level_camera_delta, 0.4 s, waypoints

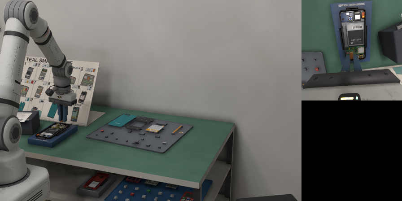R -387 669 1789, -7 100 3, -93 -7 37, 10. Base. Camera 1539, 0 31 95, 100 1 0

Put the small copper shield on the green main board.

R481520502500499501499 B500500500
